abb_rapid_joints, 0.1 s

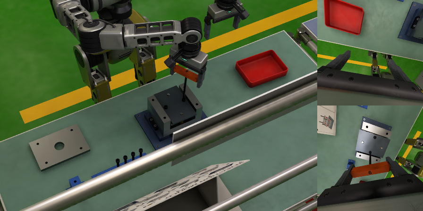R joints 110 11 -94 69 -72 97 124, 495 -26 1157, 0 -1 -100, -91 -41 1, 89. L joints 125 56 -108 117 -68 91 -128, 370 221 1134, 0 0 -100, -11 -99 0, 110. Torso joints 476. Base. Camera 1295 -699 2374, -49 35 -80, 56 83 2
T_ROB_R: MoveAbsJ [109.6,10.7,-94.3,68.6,-71.8,96.8,124.3], vmax, fine, tool0;
T_ROB_R: g_MoveTo 89.4;
T_ROB_L: MoveAbsJ [124.6,55.8,-108.2,117.3,-68.2,91.1,-127.8], vmax, fine, tool0;
T_ROB_L: g_MoveTo 110.0;
Set_torso [475.9];
Set_base [0.0,0.0,0.0];

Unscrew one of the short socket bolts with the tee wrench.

T_ROB_R: MoveAbsJ [109.3,10.8,-94.4,68.9,-72.0,96.5,124.3], vmax, fine, tool0;
T_ROB_R: g_MoveTo 79.4;
